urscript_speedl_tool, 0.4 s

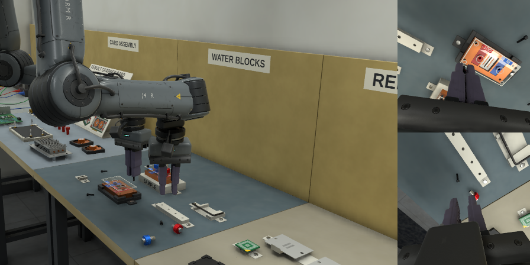R -60 399 1009, -2 100 8, 98 1 18, 18. L -168 422 1186, 2 100 -1, -84 2 54, 6. Base. Camera 505, 1 25 97, 100 -3 0

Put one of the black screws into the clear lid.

speedl(in_tool([-0.042, 0.036, 0.005, -0.02, -0.17, 0.14]), a=5) # right
rq_move(207) # right
speedl(in_tool([0.000, 0.000, 0.026, -0.03, -0.01, -0.02]), a=5) # left
rq_move(254) # left
set_base([0.000, 0.000, 0.000])
